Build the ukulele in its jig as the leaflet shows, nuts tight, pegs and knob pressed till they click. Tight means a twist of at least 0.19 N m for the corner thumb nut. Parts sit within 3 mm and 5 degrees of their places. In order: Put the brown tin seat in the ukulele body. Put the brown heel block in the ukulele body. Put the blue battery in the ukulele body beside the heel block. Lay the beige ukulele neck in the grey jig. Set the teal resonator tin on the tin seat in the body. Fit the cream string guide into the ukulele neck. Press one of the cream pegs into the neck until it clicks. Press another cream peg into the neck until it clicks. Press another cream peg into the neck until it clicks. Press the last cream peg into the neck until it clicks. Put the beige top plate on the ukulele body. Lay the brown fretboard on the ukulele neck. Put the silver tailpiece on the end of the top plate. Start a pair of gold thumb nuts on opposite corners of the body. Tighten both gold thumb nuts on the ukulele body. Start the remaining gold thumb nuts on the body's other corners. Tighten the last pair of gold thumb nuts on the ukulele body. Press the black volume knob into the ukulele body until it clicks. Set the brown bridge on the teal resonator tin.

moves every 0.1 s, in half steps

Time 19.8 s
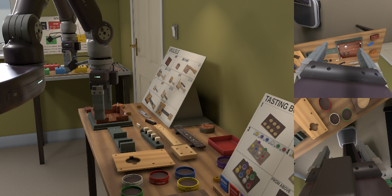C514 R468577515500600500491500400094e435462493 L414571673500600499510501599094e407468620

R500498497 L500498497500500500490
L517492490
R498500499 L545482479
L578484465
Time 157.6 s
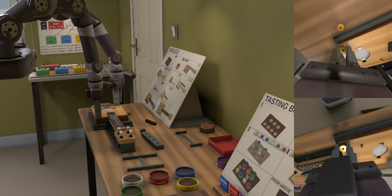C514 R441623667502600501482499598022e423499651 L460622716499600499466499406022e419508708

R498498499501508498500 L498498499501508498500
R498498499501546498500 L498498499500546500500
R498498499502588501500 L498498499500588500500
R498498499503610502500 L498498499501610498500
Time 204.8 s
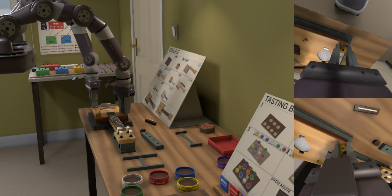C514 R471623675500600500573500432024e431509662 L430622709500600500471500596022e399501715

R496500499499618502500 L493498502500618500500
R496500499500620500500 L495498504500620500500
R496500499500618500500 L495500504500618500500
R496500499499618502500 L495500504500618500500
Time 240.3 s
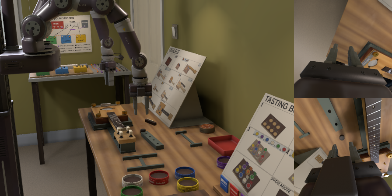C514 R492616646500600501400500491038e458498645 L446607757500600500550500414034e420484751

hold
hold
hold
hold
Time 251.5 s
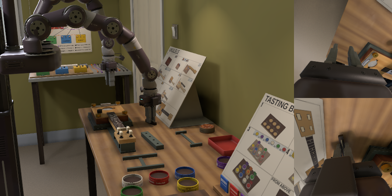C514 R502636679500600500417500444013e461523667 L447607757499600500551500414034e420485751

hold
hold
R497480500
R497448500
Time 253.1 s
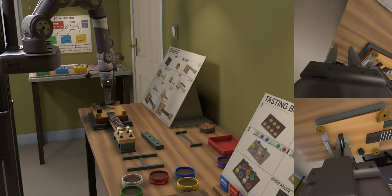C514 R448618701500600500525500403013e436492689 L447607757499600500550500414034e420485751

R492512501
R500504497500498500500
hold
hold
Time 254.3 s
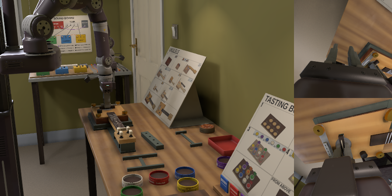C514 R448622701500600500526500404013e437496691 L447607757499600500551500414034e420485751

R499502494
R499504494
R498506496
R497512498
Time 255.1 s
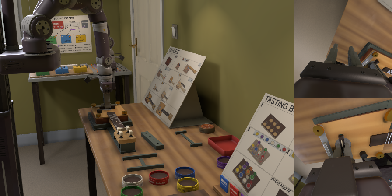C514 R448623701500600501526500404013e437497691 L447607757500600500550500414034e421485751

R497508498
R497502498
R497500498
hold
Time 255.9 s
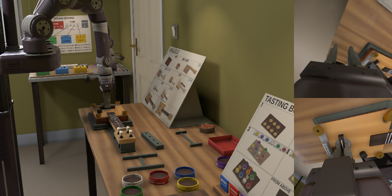C514 R448623701500600500526500404013e437496691 L447607757500600500551500414034e420485751

R496502502
R494502501
R496502499
R497504498
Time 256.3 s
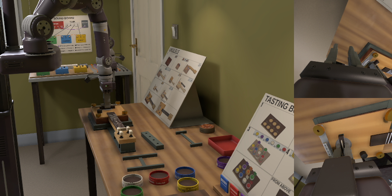C514 R448623701500600500526500404013e437496691 L447607757499600500550500414034e421485751

R497510498
R497514498
R497516498
hold
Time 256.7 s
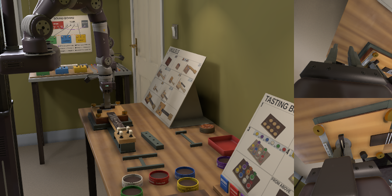C514 R448623701501600501526501404013e437497691 L447607757500600500550500414034e421485751

hold
R497508498
R497502498
R496502495
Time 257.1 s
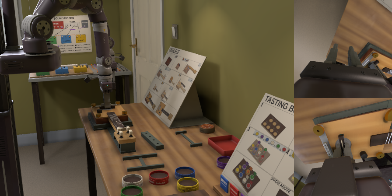C514 R448623701501600501526500404013e437496691 L447607757499600500551500414034e421485751

hold
R499502494
R500502497
R500502500
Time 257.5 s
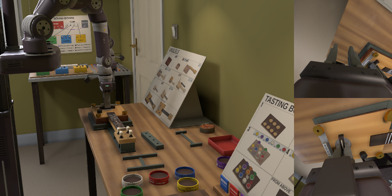C514 R448623701501600501526500404013e437496690 L447607757500600500551500414034e420485751

R499502502
R496502502
R494502501
R496504499
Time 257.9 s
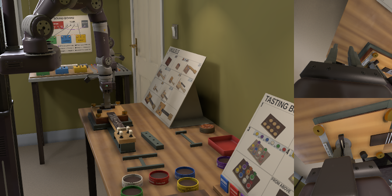C514 R448623701501600500526500404013e437496691 L447607757499600500550500414034e421485751

R497504498
R497510498
R497514498
R497516498
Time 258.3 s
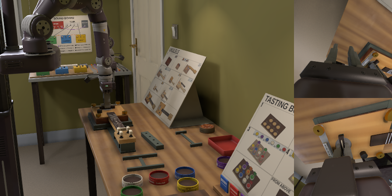C514 R448623701501600501526501404013e437497691 L447607757500600500551500414034e421485751

hold
hold
R497496498
R497480498
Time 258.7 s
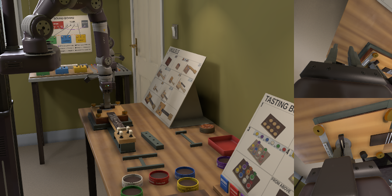C514 R448622701500600500526500404013e437496691 L447607757499600500551500414034e421485751

R497478498
R497490498
hold
hold
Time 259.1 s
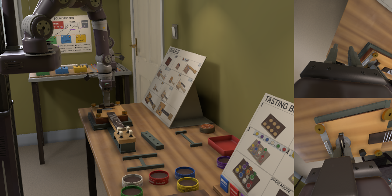C514 R447620701500600500526500404013e436494690 L447607757500600500551500414034e420485751

hold
hold
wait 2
R500498497
hold
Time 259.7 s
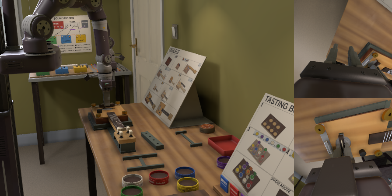C514 R448620701500600500526500404013e436494690 L447607757499600500551500414034e420485751

hold
hold
R498504499
R498510499500498500500
R498510499
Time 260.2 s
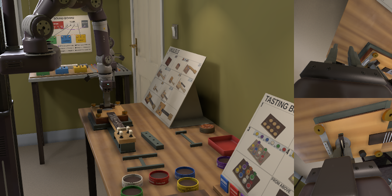C514 R448621701500600500527500404013e437495690 L447607757499600500551500414034e420485751

R500506497
R500504497
R498504496
R500502497
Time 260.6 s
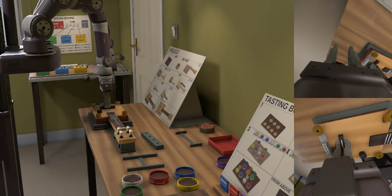C514 R448623700500600500527500404013e437496690 L447607757499600500551500414034e420485751

R501500498
R502500501
R499500502
R496498502
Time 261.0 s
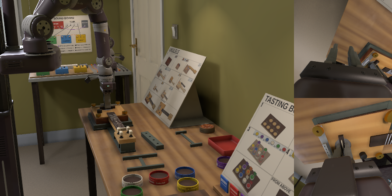C514 R448623701500600500527500404013e437497691 L447607757499600500551500414034e420485751

R496498499
hold
R498502499
R500508497
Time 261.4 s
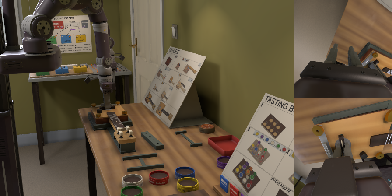C514 R448623701500600500527500404013e437497691 L447607757499600500550500414034e420485751

R500512497
R498508499
hold
hold
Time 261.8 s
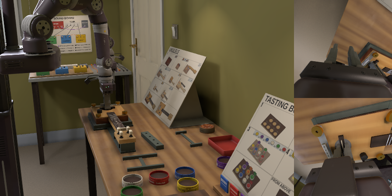C514 R448624701500600500527500404013e437498691 L447607757499600500551500414034e421485751

R498504499500500500513
R498502499
hold
R498494499
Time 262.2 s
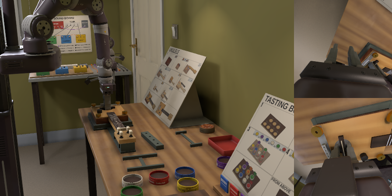C514 R448625701500600500527500404026e437498691 L447607757499600500551500414034e420485751

R497470498
R495444494500504500500
R490420483500508500500
R485408467500512500500
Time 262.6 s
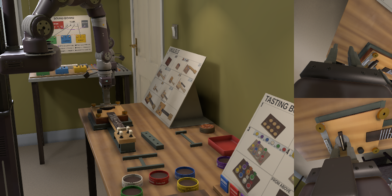C514 R447614699501600500525500403026e435488688 L447607757499600500551500414034e420485751

R473418443500514500500
R464438421499514502500
R462464417499512502500
R465486427499510502500e490482453 Le502500501
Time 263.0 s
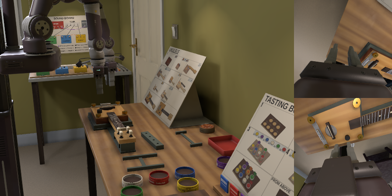C514 R441600685501600501515501401026e430474677 L447607757499600500551500414034e420485751

R478504456
R490510483
hold
R498502499
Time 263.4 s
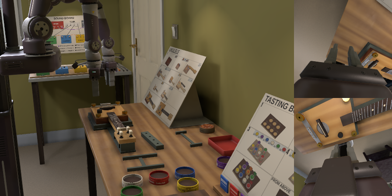C514 R438602680500600500513500401026e430475674 L447607757499600500551500414034e421485751

hold
hold
hold
hold
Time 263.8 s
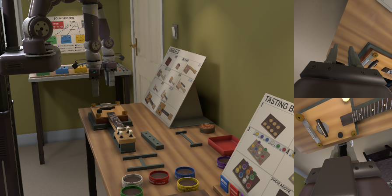C514 R438602679500600500513500401026e430475674 L447607757499600500550500414034e421485751

hold
hold
hold
hold
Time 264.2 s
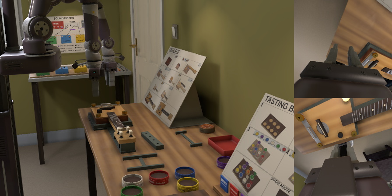C514 R438602680500600500513500401026e430475674 L447607757499600500550500414034e421485751

done
